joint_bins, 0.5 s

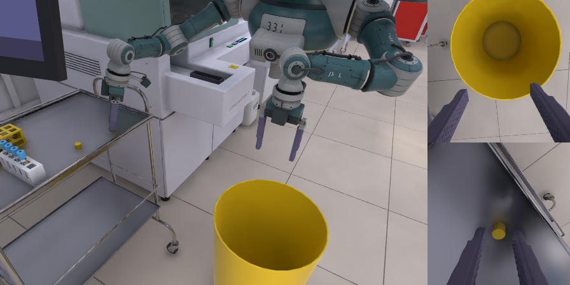R joints 43 40 -25 66 36 -88 44, 428 -398 775, 18 -17 -97, 69 72 0, 34. L joints 72 30 -78 98 75 -95 67, 342 103 823, 0 0 -100, 0 100 0, 80. Torso joints 485. Camera 937 233 1250, -72 -38 -58, -49 87 5

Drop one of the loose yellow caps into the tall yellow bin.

128 126 127 121 127 134 126 0 128 128 128 128 128 128 128 255 128
